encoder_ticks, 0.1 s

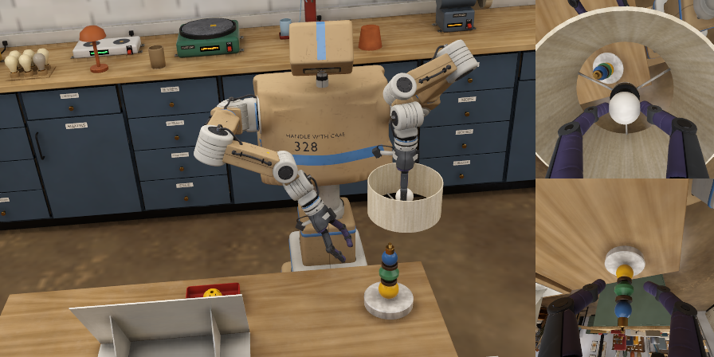R joints 104 14 -113 111 -37 -12 27, 388 15 168, 23 52 -82, -91 41 0, 55, tips 0 -36 146, 0 35 147. L joints 139 17 -117 99 -72 44 154, 378 180 335, -1 0 -100, -97 24 1, 40, tips 0 29 146, 0 -28 147. Torso joints 492. Base. Camera 1934 -184 1328, -86 0 -51, 4 100 -7
3230,2211,765,3310,1626,1907,2354,55,0,-36,146,0,35,147,3631,2237,714,3170,1225,2543,3799,40,0,29,146,0,-28,147,492,0,0,2048

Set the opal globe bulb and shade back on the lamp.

3232,2219,765,3319,1622,1908,2355,55,0,-36,146,0,36,147,3591,2133,687,3006,1220,2563,3789,25,0,11,140,0,-3,139,491,0,0,2048
